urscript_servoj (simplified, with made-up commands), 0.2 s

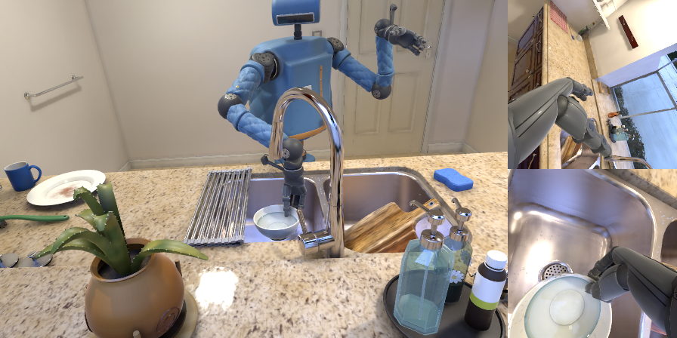R joints 63 66 -77 73 -98 70 76, 478 -566 158, 24 -56 -79, -25 75 -61, 0, tips 17 40 123, 24 55 125, 6 53 125, -13 50 121. L joints 55 9 -11 132 33 -98 120, 509 85 626, 40 -91 -2, -84 -38 38, 96, tips 17 13 122, 29 -106 123, 6 -107 125, -18 -107 121. Torso joints 402. Camera 1124 -1235 792, -69 58 -44, 67 74 -8
right: servoj([1.1071, 1.1490, -1.3391, 1.2719, -1.7027, 1.2191, 1.3338])
right: rq_move(255)
right: set_thumb([0.017, 0.040, 0.123])
right: set_index([0.024, 0.055, 0.125])
right: set_middle([0.006, 0.053, 0.125])
right: set_ring([-0.013, 0.050, 0.121])
left: servoj([0.9531, 0.1592, -0.1948, 2.2958, 0.5803, -1.7026, 2.1026])
left: rq_move(0)
left: set_thumb([0.017, 0.013, 0.122])
left: set_index([0.029, -0.106, 0.123])
left: set_middle([0.006, -0.107, 0.125])
left: set_ring([-0.018, -0.107, 0.121])
set_torso([0.402])

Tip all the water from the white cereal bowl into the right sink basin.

right: servoj([1.1056, 1.1840, -1.3314, 1.3384, -1.6866, 1.2319, 1.3690])
right: set_thumb([0.023, 0.075, 0.103])
right: set_index([0.022, 0.030, 0.113])
right: set_middle([0.006, 0.041, 0.118])
right: set_ring([-0.012, 0.045, 0.119])
left: servoj([0.9535, 0.1598, -0.1945, 2.2972, 0.5810, -1.7033, 2.1035])
